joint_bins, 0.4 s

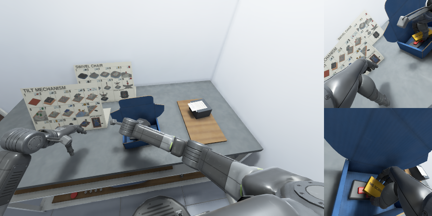R joints 41 -1 -58 72 -4 -93 84, 512 5 806, 0 0 -100, 85 -52 0, 45, tips 15 15 124, 21 75 125, 4 75 125, -13 74 122, -28 90 109. L joints 15 43 -11 113 43 -77 9, 454 300 913, 0 0 -100, -97 26 0, 96, tips 15 10 124, 21 -102 125, 4 -104 125, -12 -105 122, -27 -100 105. Torso joints 348. Base. Head -14 45. Camera 75 -17 1442, 68 -17 -71, -24 -97 0

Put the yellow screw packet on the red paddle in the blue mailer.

128 128 128 129 128 128 128 125 128 114 130 128 136 129 128 133 129 128 131 128 128 129 128 172 103 103 110 103 96 156 187 128 114 129 128 137 128 128 140 128 128 139 128 128 142 133 128 128 128 128 128 128
